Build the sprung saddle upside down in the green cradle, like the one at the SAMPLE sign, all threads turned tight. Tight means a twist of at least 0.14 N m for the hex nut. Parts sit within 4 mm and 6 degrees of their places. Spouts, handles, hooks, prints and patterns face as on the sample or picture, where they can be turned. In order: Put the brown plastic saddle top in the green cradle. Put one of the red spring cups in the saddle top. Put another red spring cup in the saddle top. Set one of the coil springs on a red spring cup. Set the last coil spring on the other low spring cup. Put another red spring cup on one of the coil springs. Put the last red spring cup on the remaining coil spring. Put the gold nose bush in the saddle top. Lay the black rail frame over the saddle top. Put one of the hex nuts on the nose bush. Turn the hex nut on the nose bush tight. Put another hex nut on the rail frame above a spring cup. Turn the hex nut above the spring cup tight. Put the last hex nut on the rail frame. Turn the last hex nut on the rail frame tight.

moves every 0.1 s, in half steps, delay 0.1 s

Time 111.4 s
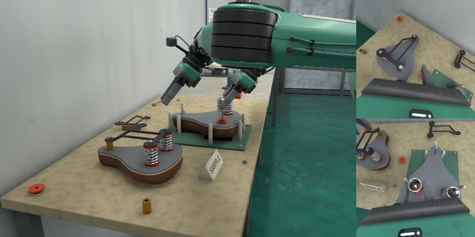C518 R535574504436577501503501600035e593522591 L488557472436577492489501599031e529508383

R504534499e500518500
R504524499
R504516501
R502508501
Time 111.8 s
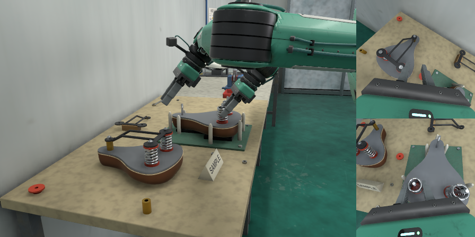C518 R536581503436577501503501600035e593526591 L488557472436577492489501599031e529508383

hold
hold
R502498501500500500511
hold
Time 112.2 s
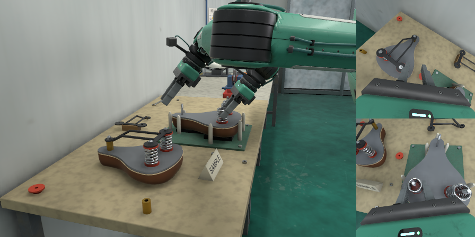C518 R535581504436577501503501600045e593526591 L488557472436577492489501599031e529508383

hold
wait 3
R502490501 L503508505500502500528
R504478501 L503520511
R504458501 L504542520500500500500
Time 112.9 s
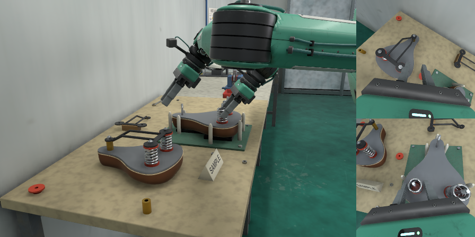C518 R535579504436577501503501600046e593525591 L488560473436577493490501599053e528509384

R505442504 L505560529
R508432513e511456512 L507574536e487532546
R515426524498502499500e521448520 L508582539
R529436539 L507582538
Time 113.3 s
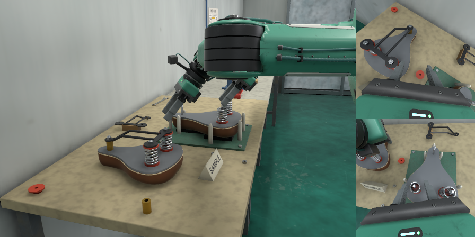C518 R536568505436577501503501600046e594519593 L488573479436577493489501599059e526514389

R539452555501504498500 L507582536
R547472568501504498500 L505572529
R551486576501504498500 L506560521
R556496579501506498500e583496563 L504542512
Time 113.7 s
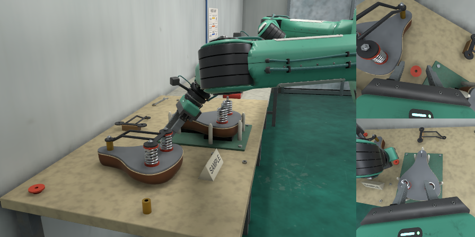C518 R545559517437578502505501600046e604513602 L489589486436577493489501599059e524523398

R556498579501506496500 L503522505e499512515
R553498574 L502508501e499500508
R546498566501504498500
R533500547
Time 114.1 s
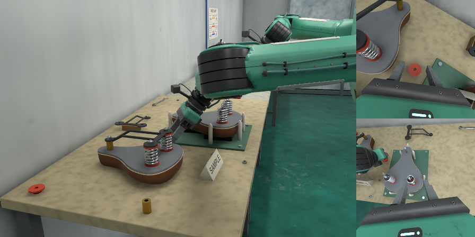C518 R557559535438579505509501600046e627512617 L489594487436577493489501599059e524526401

R520498528501502498500
R509498511
R503498503
hold
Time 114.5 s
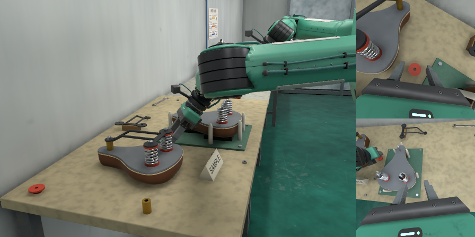C518 R559559539439579505510501599046e632513619 L489594487436577493489501599059e524526401

hold
hold
hold
R501498496
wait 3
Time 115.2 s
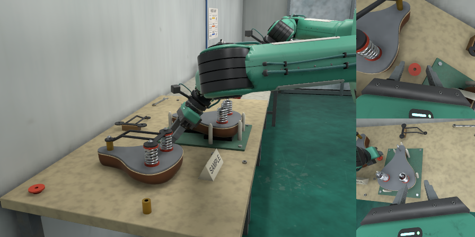C518 R559559539439579505510501599046e631513619 L489594487436577493489501599059e524526401

L502504501
L502514501
L501524498
L501528498
L501522498
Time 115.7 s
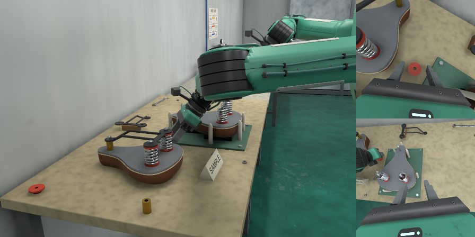C518 R559559539439579505510501599046e631513619 L489597487436577493489500599059e524527402

L501510498
L501502498
hold
hold
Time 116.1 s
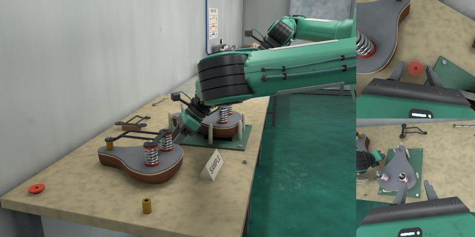C518 R559559539439579505510501599046e631513619 L489600487436577493489501599059e524529402

hold
L503498499500500500460
L503498499500500500460
L503498499500500500460
L502498501500500500490
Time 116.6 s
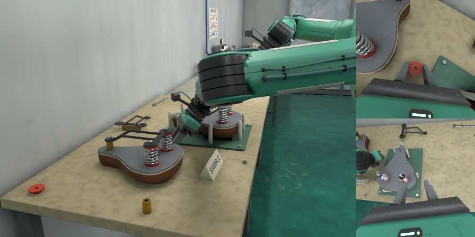C518 R559559539439579505510501599046e631513619 L489600487436577493489501599038e524529402

L502498501500500500490
L501498498500500500490
hold
hold
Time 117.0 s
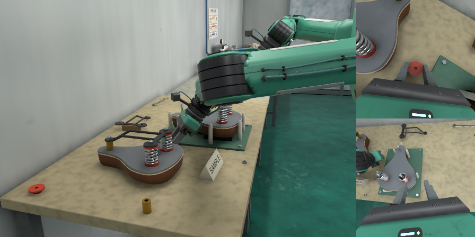C518 R559559539439579505510501599046e631513619 L489600487436577493489501599038e524529402

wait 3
L503488499
L506476500499502502500
L517456506499506502500
L530440510500514500500
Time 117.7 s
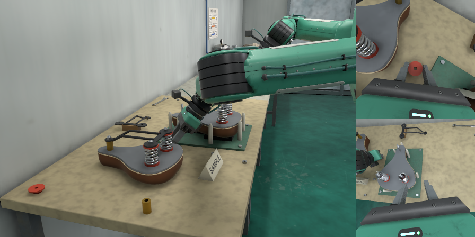C518 R559559539439579505510501599046e631513619 L490597487436576493491501600038e524528402

L549428518501522498500e499460489
L566426524500528500500e500456487
R501498498 L575428527500532500500e501456492
L579432528500534500500
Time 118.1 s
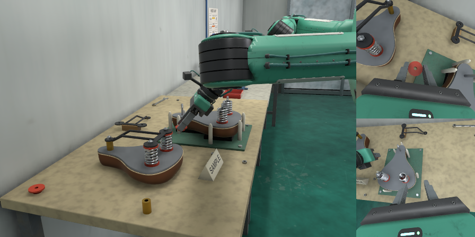C518 R559559539439579505510501599046e631513619 L503581492436576506511501599038e524518399

L581436529500536500500
L581440529500536500500
L582444527501536498500
L584448527501536498500e504468508
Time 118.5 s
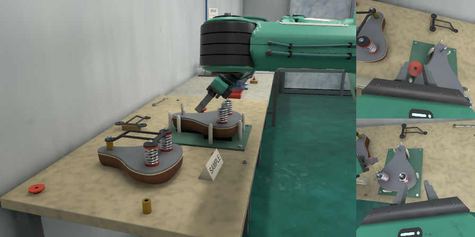C518 R559559539439579505510501599046e631512619 L520568499440577523537501593038e525511399

L578460526500534500500
L567472522500528500500
L546488515500520500500
L529502507500512500500
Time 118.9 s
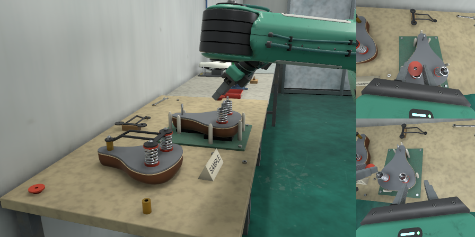C518 R559559539439579505510501599046e631513619 L534562503446577534555502584038e525507401

L512510502
L504510499
hold
hold
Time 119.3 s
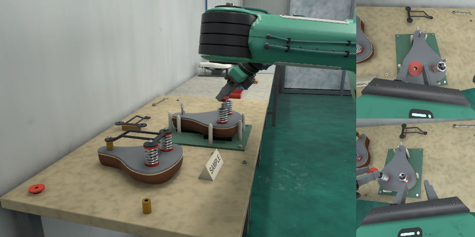C518 R559559539439579505510501599046e631513619 L535565504446577535557502582038e525509401

hold
L501502498
L501504498
L501510498
L501514498501502498500
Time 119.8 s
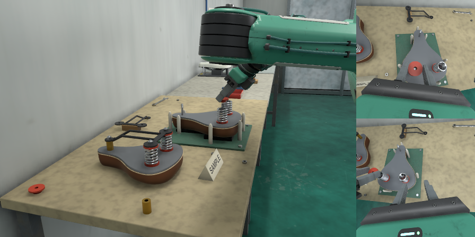C518 R559559539439579505510501599046e631513619 L535565504446577535556502583038e525509401

L501518498
L501520498500500500500
L503518499e499506508
L503512499
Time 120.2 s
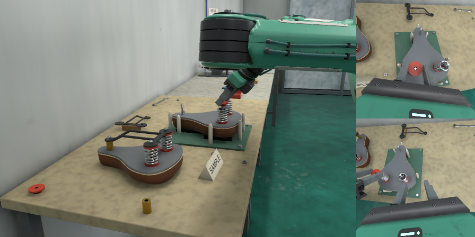C518 R559559539439579505510501599046e631513619 L535570504447577535557501582038e524512402

hold
hold
hold
L503502499
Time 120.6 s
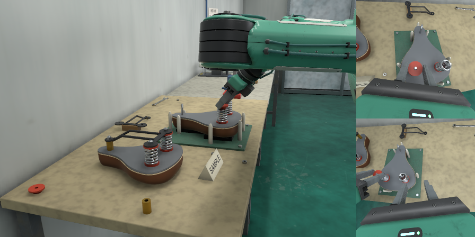C518 R559559539439579505510501599046e631513619 L535571504447577535557501582038e524512402

L503508499
L501510498
L501508498
hold
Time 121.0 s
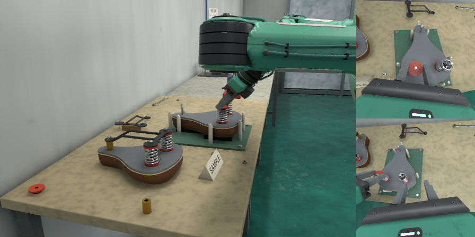C518 R559559539439579505510501599046e631513619 L535572504447577535557501582038e524513402

L503500499
hold
hold
L501498498500500500512
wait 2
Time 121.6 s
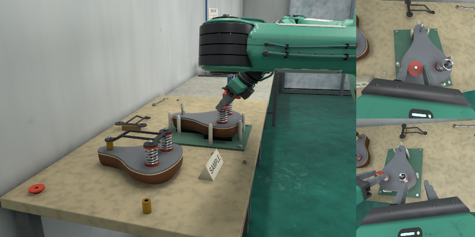C518 R559559539439579505510501599046e631513619 L535573504447577535557501582048e524513402

hold
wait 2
R506496508500504500500 L501490498500500500510
R508494521500506500500 L497478497
R513490542500512500500 L485464489500498500500
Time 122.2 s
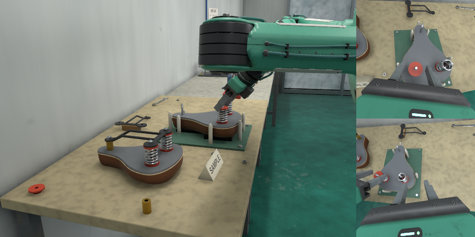C518 R559558540439579506512501599046e632513619 L535572504447577535557501582060e524513402

R518490561500516500500 L465456478500496500500
R520492574500520500500 L440464464502492501500e510480442
R523496579500522500500 L421480451501490503500e514488433
R521502576500520500500 L409494445499490502500
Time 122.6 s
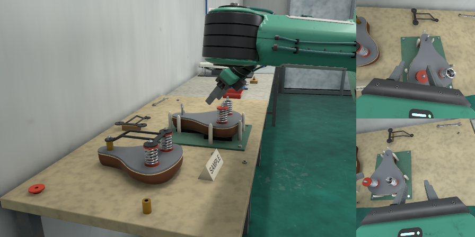C518 R563557556441579515526502597046e647514624 L523564497445577533553501585060e527508390

R519508569500518500500 L404504441500488500500
R514508549502514501500e538504506 L404506441502488501500
R509504530502510501500 L404506441501488503500
R506500513 L404504441501488503500e516506457
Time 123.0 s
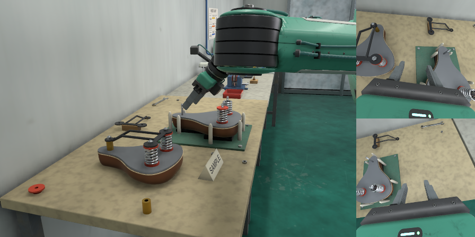C518 R566559567442579521536501593046e657515626 L502565485442576528545501589060e530511376

L405504442499488502500e514502463
L404504441499488502500e513506466
R501498498 L404506441501488503500e511510472
L405506442501488503500e509508480
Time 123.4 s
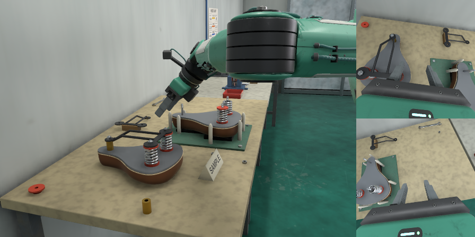C518 R566559568443579521536501593046e657515627 L484567474440576524538502592060e533512370

L405504442501488503500
L407506444499490502500
L407508444499490502500
L407516442501488503500
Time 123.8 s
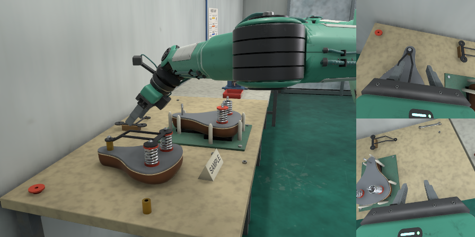C518 R566559568443579521536501593046e657515627 L464568462437576519531502595060e535514366

L407522442501488503500e496514507
L411528445501488503500e490514518
L412534446499490502500e489518522
L414538447499490502500e487518527
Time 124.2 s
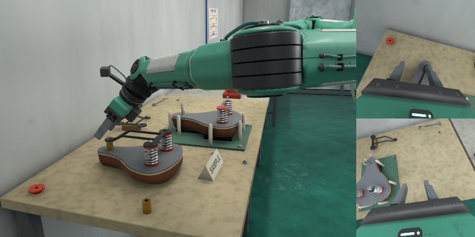C518 R566559568443579521536501593046e657515627 L441575448435575514522501598060e534517368

L412538446501490503500
L414536449501488503500
L412538446499488502500
L414538449499490502500
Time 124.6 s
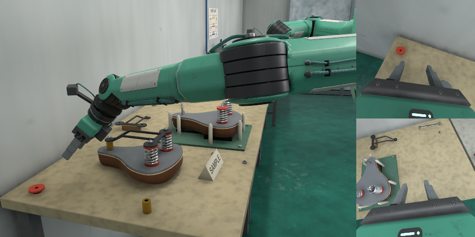C518 R566559568443579521536501593046e657515627 L422583437434574509514501599060e531522375

L416538449499490502500
L430536458501490503500
L447534468501492503500
L470526482
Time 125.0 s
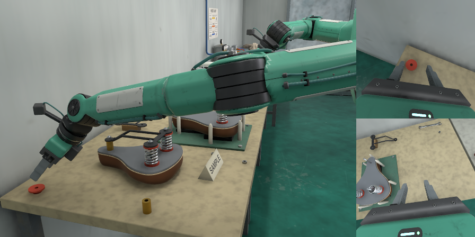C518 R566559568443579521536501593046e657515627 L407590428433574505508500600060e528528384

L488518492
hold
hold
hold
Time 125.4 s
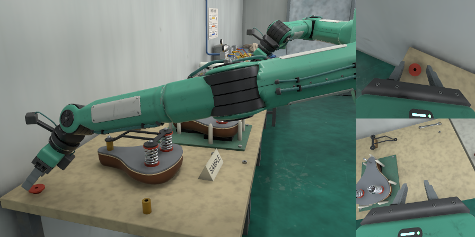C518 R566559568443579521536501593046e657515627 L404594426433574505507500600060e527533390

hold
hold
hold
L504496501
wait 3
L504506501
L502514501
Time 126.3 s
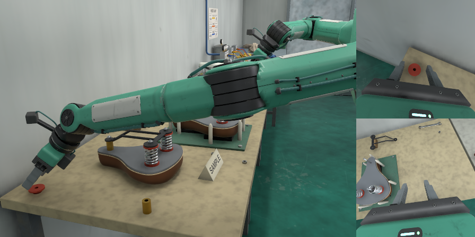C518 R566559568443579521536501593046e657515627 L404594427433574505507500600060e527533390

L503522499
L503526499500498500500
L504522501
L504510501
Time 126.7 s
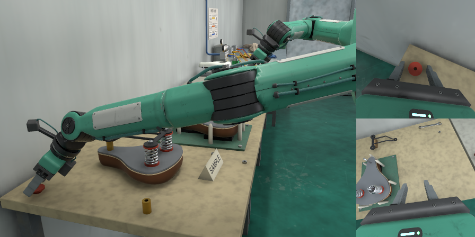C518 R566559568443579521536501593046e657515627 L404599427433574504507500600060e527535392

hold
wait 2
L503498499
L503498499500500500460
L504498499500500500460
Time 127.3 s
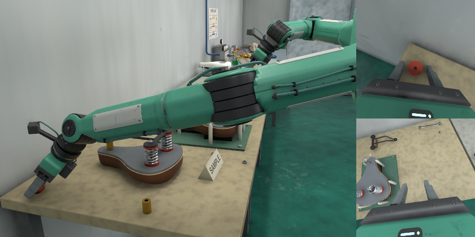C518 R566559568443579521536501593046e657515627 L404600427433574504506500600060e526536393

L504496499500500500460
hold
hold
L504498501500500500460
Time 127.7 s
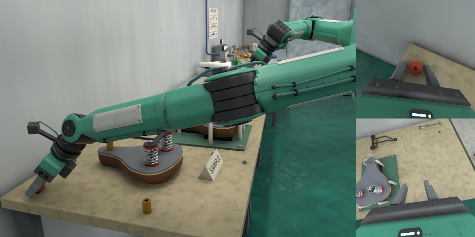C518 R566559568443579521536501593046e657515627 L404600427433574504506500600038e526536393

L504498499500500500490
L504498499500500500490
L503498499500500500490
hold
hold
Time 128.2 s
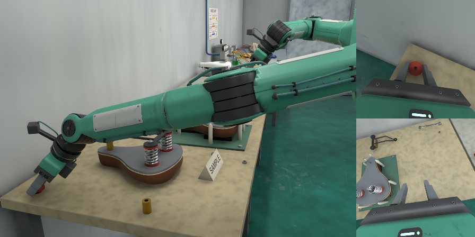C518 R566559568443579521536501593046e657515627 L404600427433574504507500600038e526536393

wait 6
L505500497
hold
hold
hold
L504490501
L508478502
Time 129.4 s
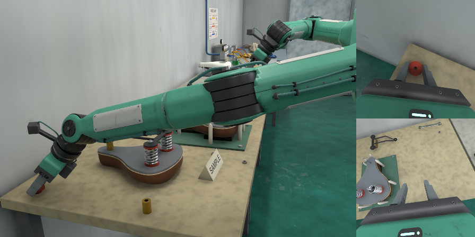C518 R566559568443579521536501593046e657515627 L404600427433574504507500600038e527536392

L519460513500504500500
L534448524500506500500
L555444539500508500500
L568446550500510500500e512454451
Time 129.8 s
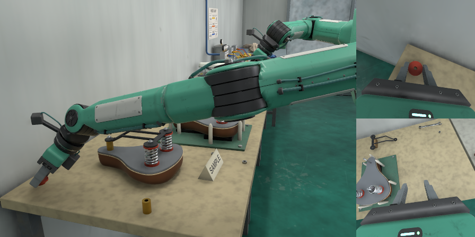C518 R566559568443579521536501593046e657515627 L409592430433574506509501600038e528529383

L577450555500510500500
L580452558501512498500
L582454558501512498500
L581452560503512499500
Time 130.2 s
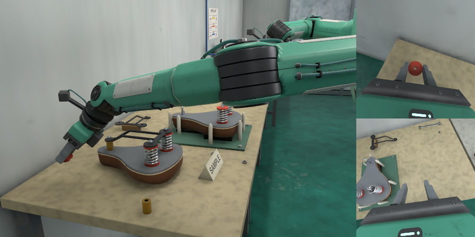C518 R566559568443579521536501593046e657515627 L425582442433574511517501599038e531521374

L582454558500512500500
L581454560500512500500e506474489
L583460561501512498500e504474495
L583464561501512498500
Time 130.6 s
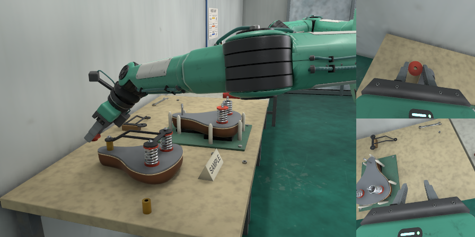C518 R566559568443579521536501593046e657515627 L442573454434573516525501597038e533516370

L587470562500512500500
L588476565500512500500
L587484562500514500500e496488513
L588488565501514498500
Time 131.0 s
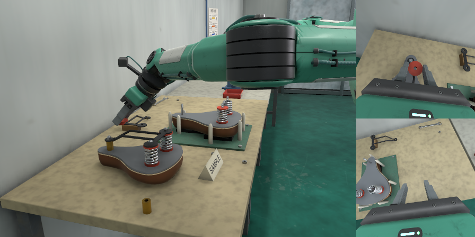C518 R566559568443579521536501593046e657516626 L460567467436574522533501594038e533513371

L591490563501512498500
L589490563500512500500
L589490563500514500500e488494530
L589490563500514500500e487488540
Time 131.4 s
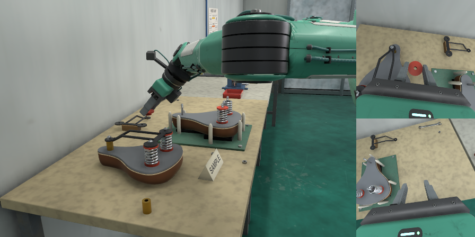C518 R566559568443579521536501593046e657515627 L479566481438574528542501591038e531512376

L589490561500512500500e486490542
L589492561500512500500e486494544
L589490563501512498500e486492550
L589492563501512498500e486496556
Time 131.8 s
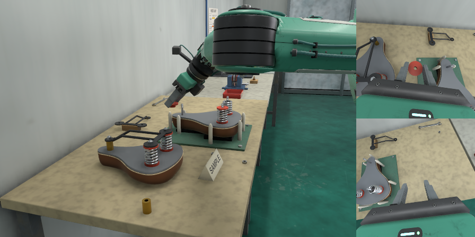C518 R566559568443579521536501593046e657515627 L497564494441574533550501586038e528510385

L589490561500512500500e487494559
L589490561500514500500e489492566
L589490561500514500500e491490571
L589490561500512500500
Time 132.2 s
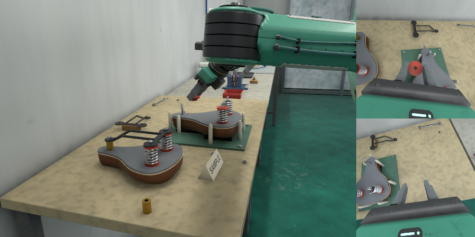C518 R566559568443579521536501593046e657515627 L513563506444574538557501582038e526508395

L589490561500512500500
L589492561500514500500
L583496555502512501500e502496577
L571500546503510499500e504494564
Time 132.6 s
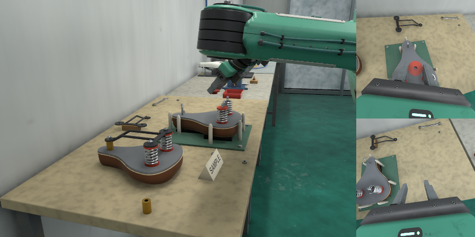C518 R566559568443579521536501593046e657515627 L534561521448574543566502575038e525507415

L548506533501508498500e505504550
L526512517
L511514504
L505510497
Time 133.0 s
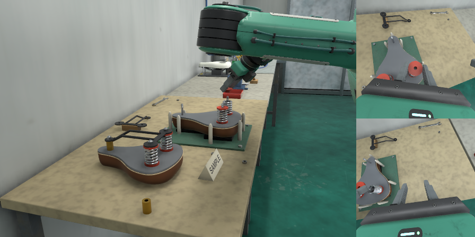C518 R566559568443579521536501593046e657515626 L543563528451574546569501573038e525508422

hold
hold
L501498498
hold
hold
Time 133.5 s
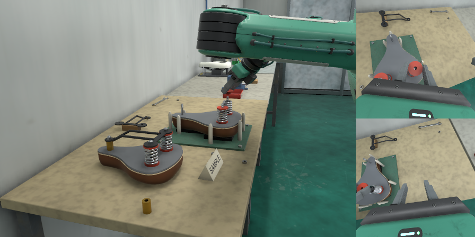C518 R566559568443579521536501593046e657515627 L543564528451574546569501573038e525508423

hold
hold
L499500496
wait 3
L501500496499500502500
L501504496
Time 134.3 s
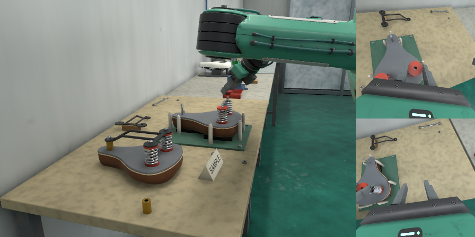C518 R566559568443579521536501593046e657515627 L543564528451574546569501573038e525508422

L501508496
L501514498
L501518498
L503520499
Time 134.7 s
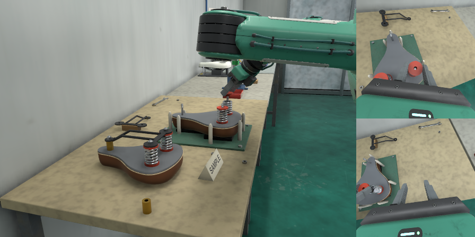C518 R566559568443579521536501593046e657515627 L543567528450574546569502573038e525511423

L501516496
L501512496
hold
hold
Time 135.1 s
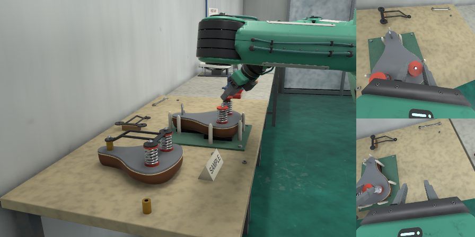C518 R566559568443579521536501593046e657515627 L543570528450573546569501573038e525512423

hold
L503500499
L503496499
L503496499
hold
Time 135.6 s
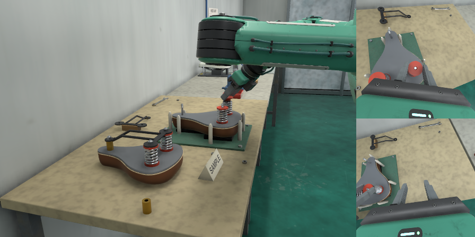C518 R566559568443579521536501593046e657515627 L543570528450574546569501573038e525512423

L503500497
L503504497
hold
hold
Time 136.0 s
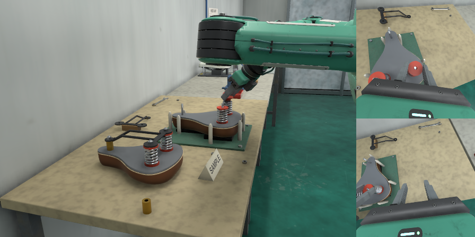C518 R566559568443579521536501593046e657515627 L544570528450573546569502573038e525513423

L499498497
L499496497e501490498
Le501490498
hold
L501500496
